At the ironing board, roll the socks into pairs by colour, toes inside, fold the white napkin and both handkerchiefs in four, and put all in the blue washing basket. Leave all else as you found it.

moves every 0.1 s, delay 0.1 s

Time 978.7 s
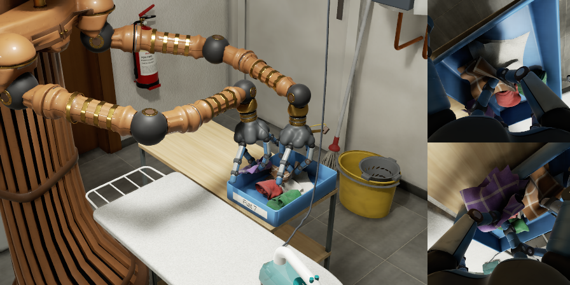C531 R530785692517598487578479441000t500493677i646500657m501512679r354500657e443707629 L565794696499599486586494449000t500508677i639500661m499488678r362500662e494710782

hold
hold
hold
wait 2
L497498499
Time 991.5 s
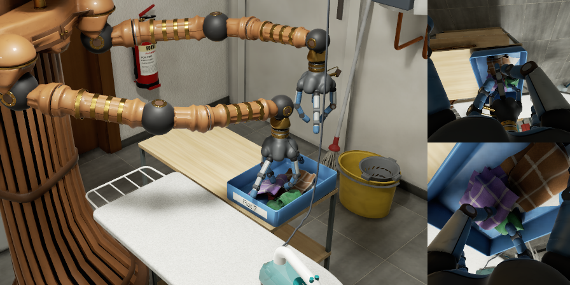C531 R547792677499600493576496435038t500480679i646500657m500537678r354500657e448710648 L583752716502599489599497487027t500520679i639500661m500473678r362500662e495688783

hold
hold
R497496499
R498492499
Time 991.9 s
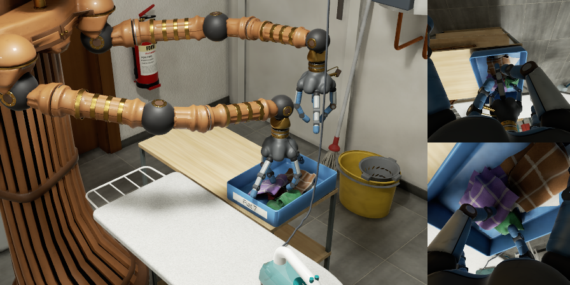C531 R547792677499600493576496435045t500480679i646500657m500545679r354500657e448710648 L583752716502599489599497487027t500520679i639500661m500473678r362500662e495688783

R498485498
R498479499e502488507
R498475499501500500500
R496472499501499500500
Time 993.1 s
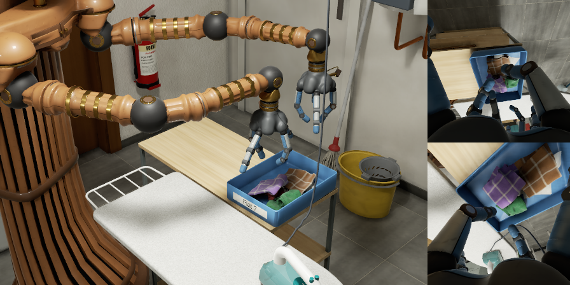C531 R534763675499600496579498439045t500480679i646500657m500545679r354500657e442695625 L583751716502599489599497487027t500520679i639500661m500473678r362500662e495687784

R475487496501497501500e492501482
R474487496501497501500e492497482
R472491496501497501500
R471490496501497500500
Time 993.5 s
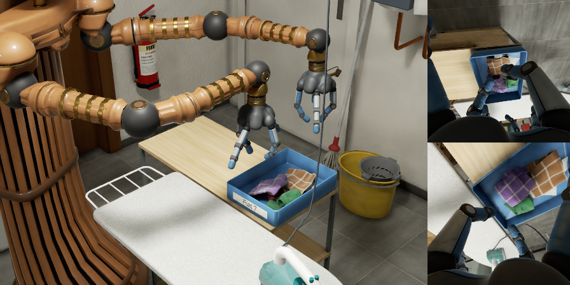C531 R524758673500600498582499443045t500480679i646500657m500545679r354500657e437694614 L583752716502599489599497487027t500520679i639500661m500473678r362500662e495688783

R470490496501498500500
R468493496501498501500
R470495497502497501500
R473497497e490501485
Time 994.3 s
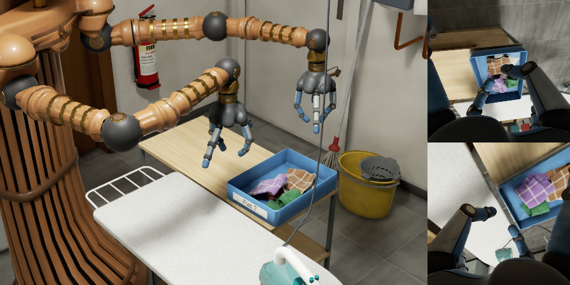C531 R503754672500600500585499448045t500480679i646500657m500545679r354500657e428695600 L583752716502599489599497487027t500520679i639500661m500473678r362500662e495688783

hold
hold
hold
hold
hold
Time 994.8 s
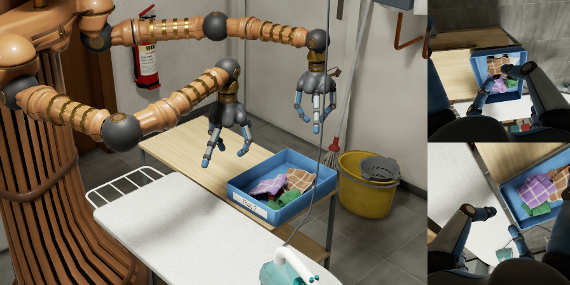C531 R503754672500600500585500448045t500480679i646500657m500545679r354500657e428695601 L583752716502599489599497487027t500520679i639500661m500473678r362500662e495688783

R499500500
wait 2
R499499499
hold
L497499502500499500500
R498499500501500499500 L496499505500497500500
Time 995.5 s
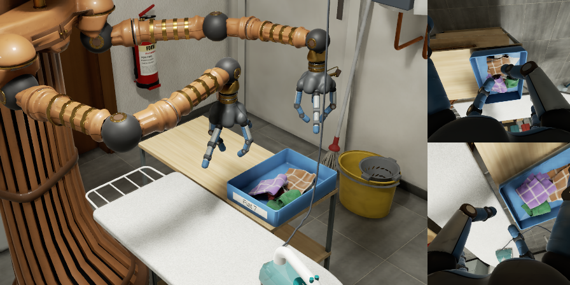C531 R504754671500600500585500448045t500480679i646500657m500545679r354500657e428695601 L582752716502599489599497487027t500520679i639500661m500473678r362500662e495688784

R498498500 L493498511500495500500
R499497500501500499500 L489497519501493500500e500497517
R500497501502501499500 L486497526501490501500e496496527
R500498501502501499500 L483497530501488501500
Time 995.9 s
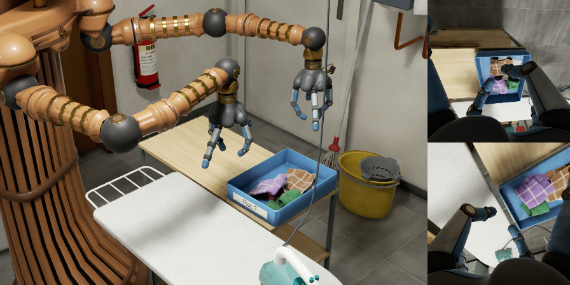C531 R504753672501600502585500447045t500480679i646500657m500545679r354500657e427695600 L579751724503600491600497499027t500520679i639500661m500473678r362500662e494686795

R501498502502501498500 L480498532501487502500
R502498503503501498500 L479497531501486502500
R502499503503501499500 L479497530501486502500e492497529
R503499502502501499500 L478497529501487502500
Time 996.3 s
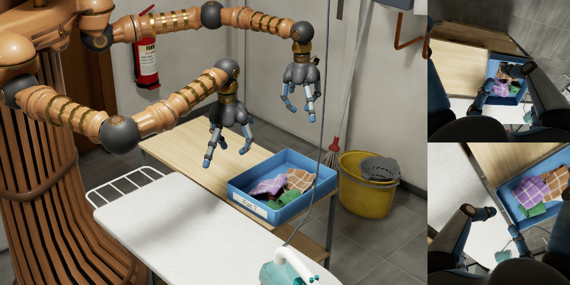C531 R505753673503600505584500446045t500480679i646500657m500545679r354500657e427696599 L571751738503600493598498520027t500520679i639500661m500473678r362500662e490685813

R503499503502501498500 L477497528501487502500
R504499504503501498500 L476497527501487502500
R505500505504501497500 L474498527501486502500e489498526
R507500507505502496500 L473498527501485502500e488495525
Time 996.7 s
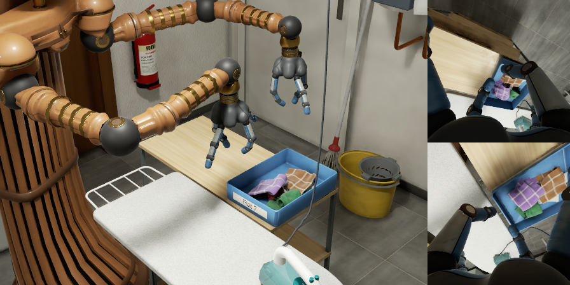C531 R508753675506599509583500445045t500480679i646500657m500545679r354500657e427698599 L561750751503600495592499540027t500520679i639500661m500473678r362500662e484683829

R510500509505503496500 L471498526502485502500
R514501512506503496500 L469498524501485502500
R517501515506503495500 L468497523501485502500e485497524
R519502517506503495500 L467498523501485503500e484495523
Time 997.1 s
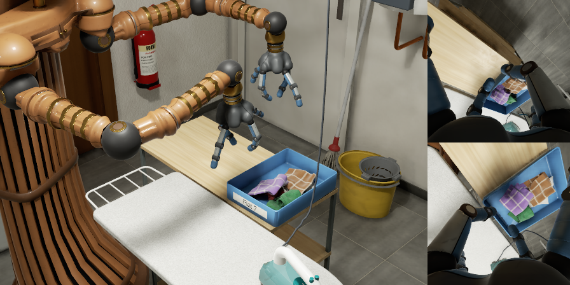C531 R515754681513598517581500441045t500480679i646500657m500545679r354500657e428702601 L548749762502600497580500560027t500520679i639500661m500473678r362500662e476681842

R520502518506503495500 L467498520501485502500e485495520
R521503519506503495500 L469498518502484502500
R521503519507504494500e508510513 L470498515501485502500
R522504519507504493500e506510511 L472499512501487502500
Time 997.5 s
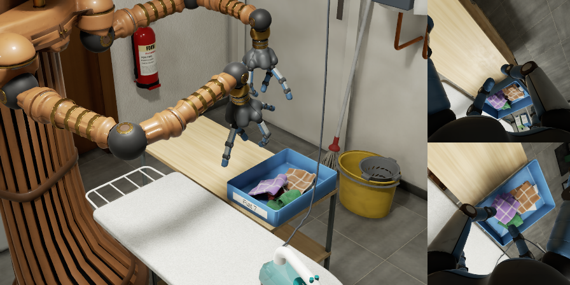C531 R525755690520595525577500437045t500480679i646500657m500545679r354500657e431706606 L534749771501600499563500577027t500520679i639500661m500473678r362500662e467679853

R523505521507504493500 L474499510501488502500
R525507523508504492500 L474499508500488501500
R527509524509504491500 L475499507500489501500e489498511
R527511524509504491500 L475499505500489501500e490496509
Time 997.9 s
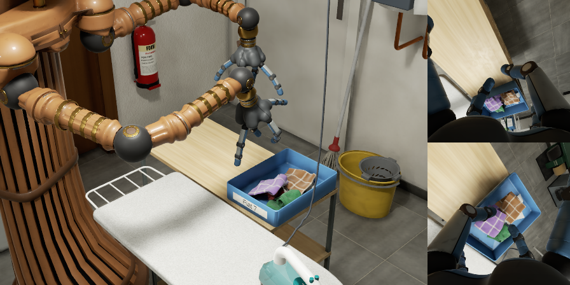C531 R538758700532588534573500432045t500480679i646500657m500545679r354500657e434713612 L523749776500600500548500588027t500520679i639500661m500473678r362500662e461677860

R525512523508504491500 L475498503500489500500e491498508
R523514521508504492500 L476498502500489500500e491499508
R519517518507504492500 L477499502500490501500e492498507
R515521514505503494500 L478499501500491501500e493498506
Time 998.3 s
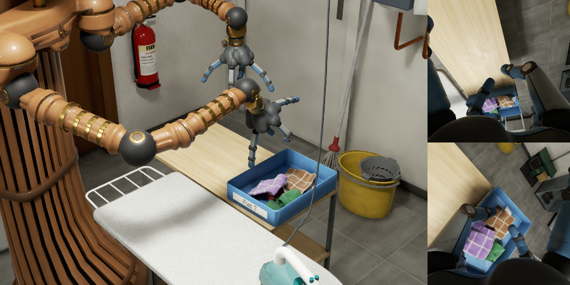C531 R549765710543580541569500428045t500480679i646500657m500545679r354500657e435721619 L513749777501600500532500595027t500520679i639500661m500473678r362500662e455675865

R511524510504502496500 L480499501500492501500e494499505
R507527508502502497500 L483499501500493501500e495500504
R504525505 L487499500500495500500e497499502
R501517503 L491498499500497500500
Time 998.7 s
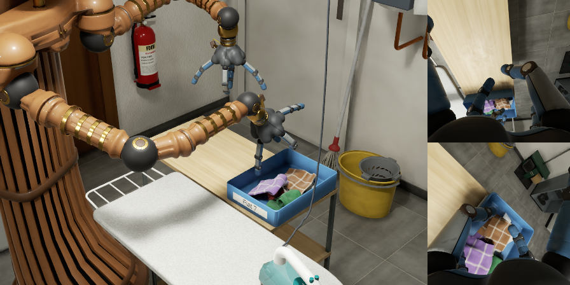C531 R554776714547577543568500426045t500480679i646500657m500545679r354500657e436728623 L506749778500600500522500598027t500520679i639500661m500473678r362500662e452674867

R499509501501500499500 L494499499500498501500
hold
hold
hold
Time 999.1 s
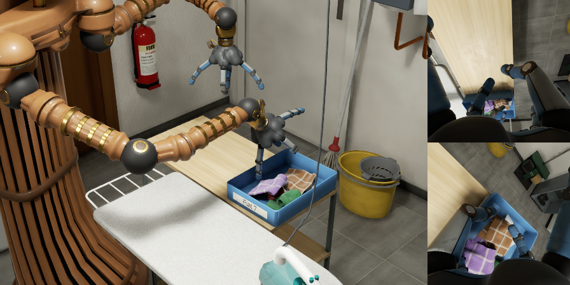C531 R554779715547577544568500426045t500480679i646500657m500545679r354500657e435730624 L505749778499600500520500598027t500520679i639500661m500473678r362500662e452674867

R499500499
R499502499
R498505499
R498506500
R499507499
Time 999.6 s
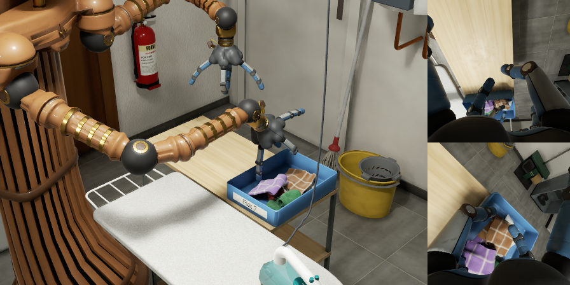C531 R554781714547577544568500426045t500480679i646500657m500545679r354500657e435731624 L505749778499600500520500598027t500520679i639500661m500473678r362500662e452674867

R499508499
R498508499e501501503
R498506500
R499504499
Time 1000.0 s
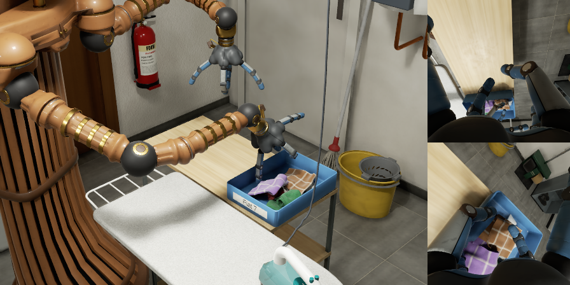C531 R554785714547577544568500426045t500480679i646500657m500545679r354500657e434732624 L505749778499600500520500598027t500520679i639500661m500473678r362500662e452674867

R499503499
R499501499
hold
hold
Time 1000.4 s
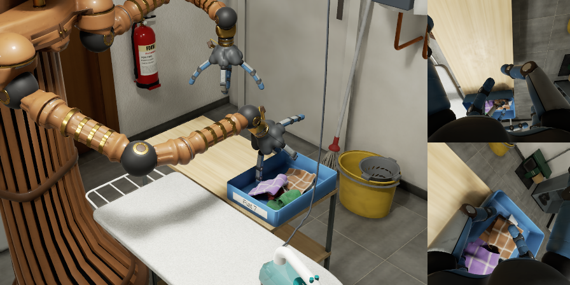C531 R554786714547577543568500426045t500480679i646500657m500545679r355500657e435732625 L505749778499600500520500598027t500520679i639500661m500473678r362500662e452674867

R499500500
R500500501
R502500502
R504500503
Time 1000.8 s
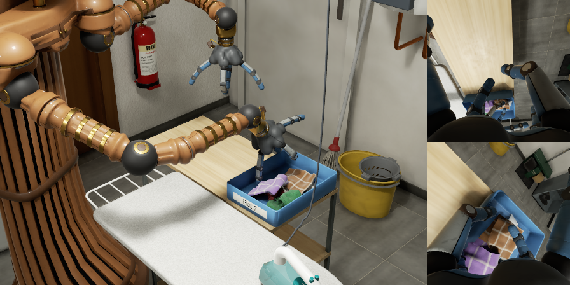C531 R555786715547577543568500426045t500480679i646500657m500545679r354500657e435732626 L505749778499600500520500598027t500520679i639500661m500473678r362500662e452674867

R505499504
R505499504
R505499505
R504499503
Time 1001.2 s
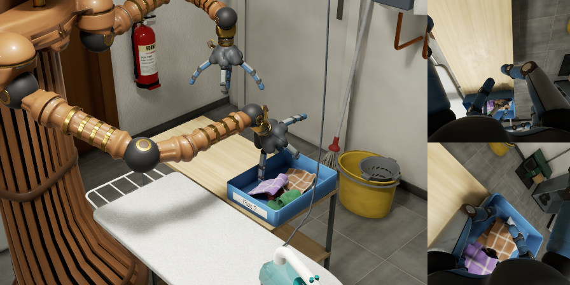C531 R557786717546577543568500426045t500480679i646500657m500545679r353500656e437731629 L505749778499600500520500598027t500520679i639500661m500473678r362500662e452674867

R502499503
R501499502
hold
hold
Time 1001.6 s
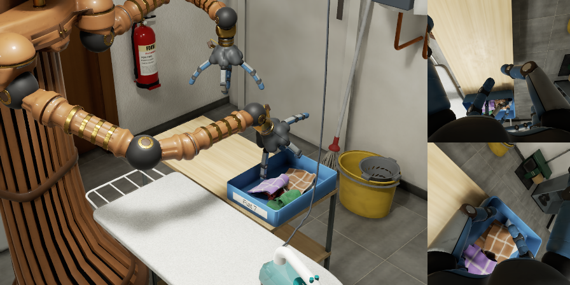C531 R559786718547577543568500426045t500480679i646500657m500545679r353500656e438731631 L505749778499600500520500598027t500520679i639500661m500473678r362500662e452674867

hold
hold
R498497500
R497492500
R496485499
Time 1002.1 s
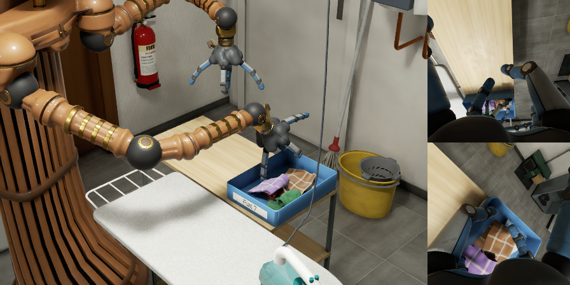C531 R559784718547577543568500426045t500480679i646500657m500545679r354500657e438731630 L505749778499600500520500598027t500520679i639500661m500473678r362500662e452674867

R495478498
R493471498e504485495
R493468496499499501500
R493469495
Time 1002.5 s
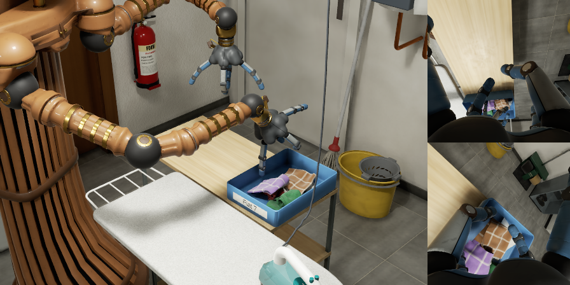C531 R557773717547577543568500427045t500480679i646500657m500545679r354500657e438725626 L505749778499600500520500598027t500520679i639500661m500473678r362500662e452674867

R492473495499498502500
R489477492497497503500
R485481490495497505500
R481483487494497505500e503480495
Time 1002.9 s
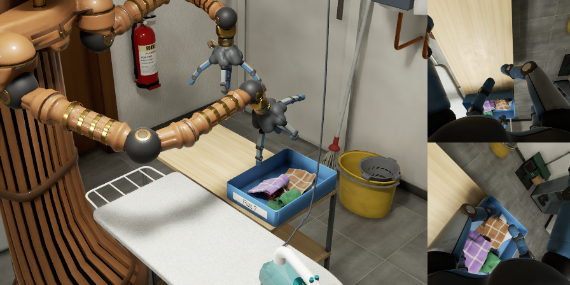C531 R552763714542581541570500429045t500480679i646500657m500545679r354500657e438719624 L505749778499600500520500598027t500520679i639500661m500473678r362500662e452674867

R478484484494497506500
R476485482494497506500
R474487481494496506500
R472488480494496506500
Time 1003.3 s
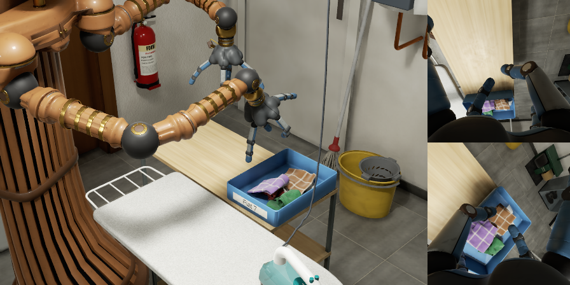C531 R542757706534587535574499432045t500480679i646500657m500545679r354500657e437712617 L505749778499600500520500598027t500520679i639500661m500473678r362500662e452674867

R472490480494497506500e496486488
R473492480494497506500e496486489
R474493481494496506500e497489492
R475495481493496506500e497490493
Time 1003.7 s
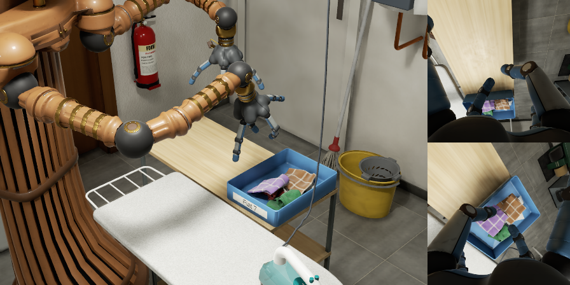C531 R530754698525592529577499436045t500480679i646500657m500545679r354500657e434707611 L505749778499600500520500598027t500520679i639500661m500473678r362500662e452674867

R476496482493497506500e498488494
R476497481493497506500
R475497482493497505500
R475497481493497505500
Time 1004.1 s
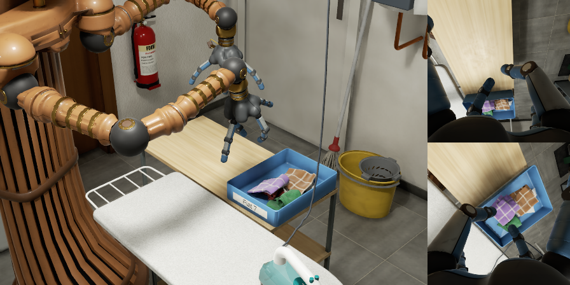C531 R519753690517597520580498440045t500480679i646500657m500545679r354500657e431702606 L505749778499600500520500598027t500520679i639500661m500473678r362500662e452674867

R475497481493497506500
R475497481493497506500
R476498481493497505500e496490494
R475498481494497505500e495489492
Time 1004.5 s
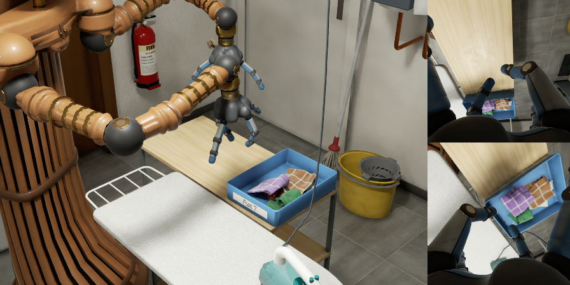C531 R508752682509599510583498444045t500480679i646500657m500545679r354500657e428699602 L505749778499600500520500598027t500520679i639500661m500473678r362500662e452674867

R475498481494498506500
R478499482494498505500
R481498485494498504500 L499497500
R486500489496498503500
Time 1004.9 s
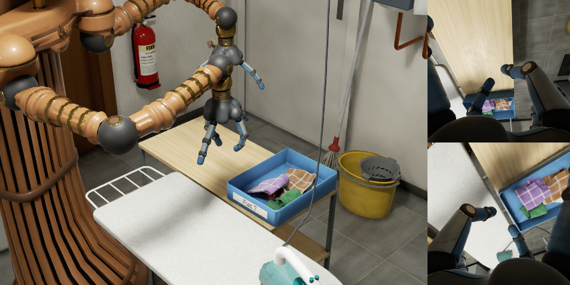C531 R499752674502600502585499447045t500480679i646500657m500545679r354500657e425696598 L505749778499600500520500598027t500520679i639500661m500473678r362500662e451674867

R491499493498499502500
hold
R498499499499500501500
hold
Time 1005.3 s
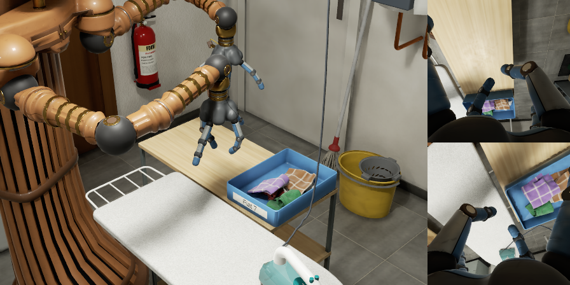C531 R497751672500600500585500448045t500480679i646500657m500545679r354500657e425695597 L505749778499600500520500598027t500520679i639500661m500473678r362500662e451674867

hold
R493499498t500482500m500493500
R487498496t500482499m500499500
R478497492t500479499m500505500e488500486
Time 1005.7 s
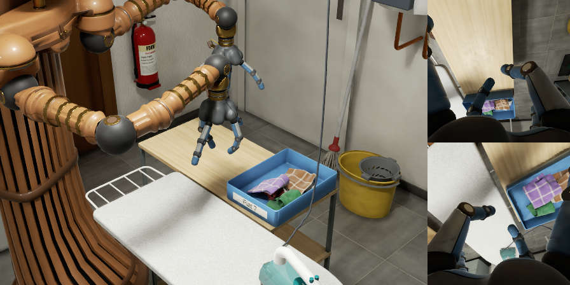C531 R494751672500600499585499448055t500467679i646500657m500542679r354500657e424695596 L505749778499600500520500598027t500520679i639500661m500473678r362500662e451674867

R469497489t500478500m500513500e483499481
R462496487t500477501m500517500e481501480
R458496486t500478500m500519500e477503477
R456496485t500481500m500519500e476503478
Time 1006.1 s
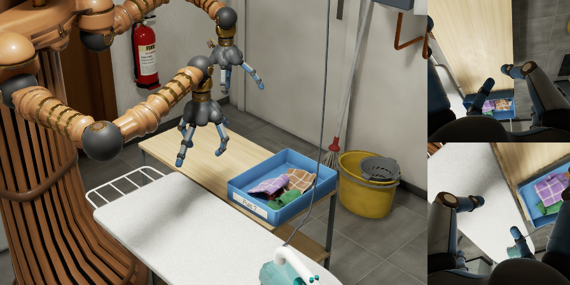C531 R479750667501600499585499448099t500440679i646500657m500558679r354500657e414695586 L505749778499600500520500598027t500520679i639500661m500473678r362500662e452674867

R456495485t500485500m500516500e473490477 Le503501497
R456495486e470479476
R456495485e469485477
R456495485e470494480
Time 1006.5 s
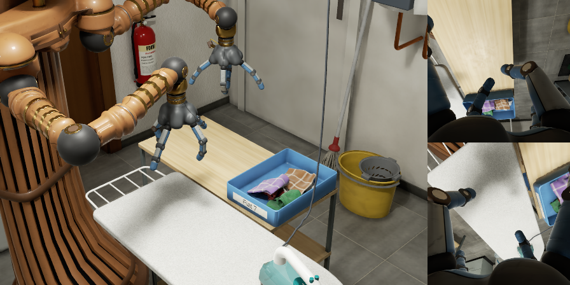C531 R460748660501600499585498448128t500426679i646500657m500574679r354500657e400689575 L505749778499600500520500598027t500520679i639500661m500473678r362500662e452673867

R456496485
R456496485m500501500
R457495485
R460496487
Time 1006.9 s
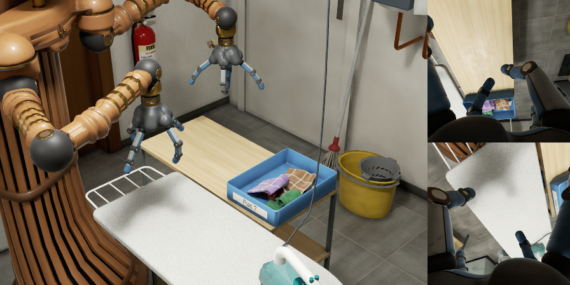C531 R441746654501600499585499448129t500426679i646500657m500574679r354500657e385689567 L505749778499600500520500598027t500520679i639500661m500473678r362500662e452674867

R466496489
R476497492
R485499495e489499496
R493499498e495497498
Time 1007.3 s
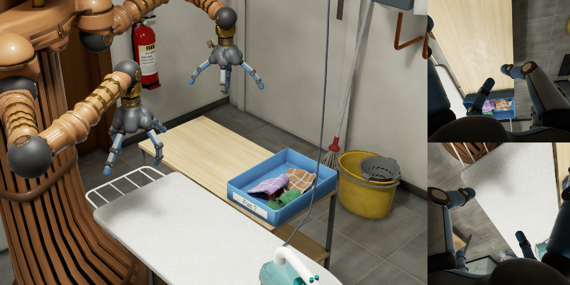C531 R429745651501600500585499448129t500426679i646500657m500574679r354500657e376690563 L505749778499600500520500598027t500520679i639500661m500473678r362500662e452674867

hold
hold
hold
Lt500501500i501500500m500499501
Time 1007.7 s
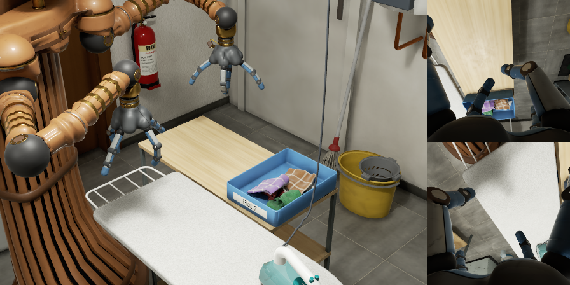C531 R429745651500600499585500448129t500426679i646500657m500574679r354500657e375689563 L505749778499600500520500598027t500520679i639500661m500473678r362500662e452674867

Lt500513505i497500503m500488505r502500503
Lt500537509i487500510m500465508r512500509
Lt500560507i476500515m500441505r522500514
Lt500570496i475500514m500442499r525500514
Lt500546495i481500510m500457496r518500510
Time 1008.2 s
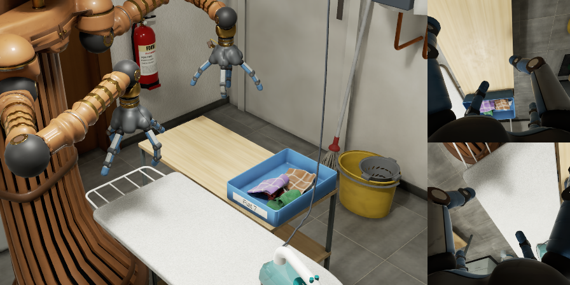C531 R429745651500600500585500448129t500426679i646500657m500574679r354500657e375689563 L505749778499600500520500598117t500567688i624500672m500431687r376500672e452674867

Lt500529493m500469493r510500505
Lt500510496i496500502
Lt500508496m500490496
Lt500505498
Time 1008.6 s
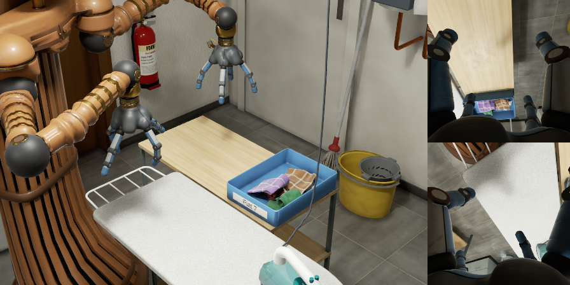C531 R429745651500600500585500448129t500426679i646500657m500574679r354500657e375689563 L505749778499600500520500598194t500606680i610500679m500392680r390500679e452674867

Lt500503499
hold
hold
hold
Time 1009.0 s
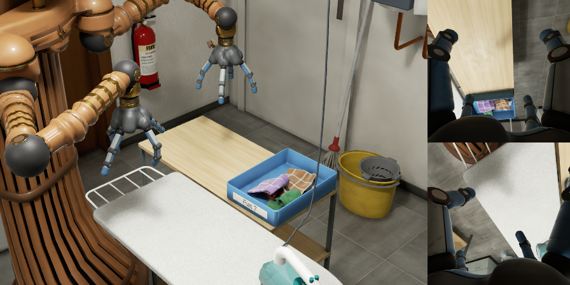C531 R429745651500600500585500448129t500426679i646500657m500574679r354500657e375689563 L505749778499600500520500598196t500610679i610500679m500390679r390500679e452674867

hold
hold
hold
hold
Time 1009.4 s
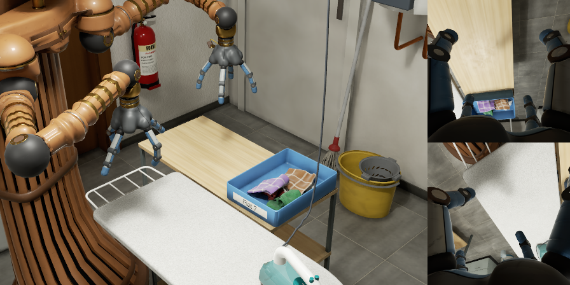C531 R429745651500600500585500448129t500426679i646500657m500574679r354500657e375689563 L505749778499600500520500598196t500610679i610500679m500390679r390500679e452674867

hold
hold
hold
hold
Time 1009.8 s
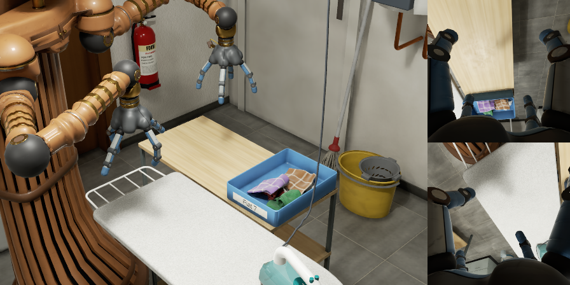C531 R429745651500600500585500448129t500426679i646500657m500574679r354500657e375689563 L505749778499600500520500598196t500610679i610500679m500390679r390500679e452674867

done
